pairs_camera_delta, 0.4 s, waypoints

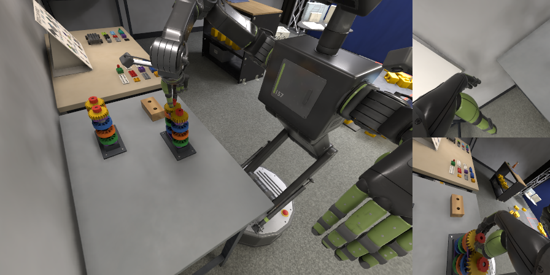R -116 -122 646, -8 70 71, 1 -71 70, 16, tips 15 30 124, 24 60 125, 6 63 125, -10 42 57, -22 41 52. L 203 104 278, -7 70 71, 84 -34 41, 96, tips 15 12 123, 21 -106 124, 4 -106 125, -13 -107 122, -28 -104 102. Base. Camera 565, 7 -70 -71

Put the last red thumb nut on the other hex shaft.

R: position x=-1 y=+1 z=+2 rotation rx=-1.5 ry=+16.8 rz=+17.0 grip=-14 thumb thumb_x=+2 thumb_y=+12 thumb_z=-3 index index_x=-1 index_y=-4 index_z=-1 middle middle_x=+0 middle_y=-7 middle_z=-2 ring ring_x=+0 ring_y=+0 ring_z=+0 little little_x=+0 little_y=+0 little_z=-1 | L: position x=+0 y=+0 z=+0 | base forward=+0 left=+0 turn_left=+0.0
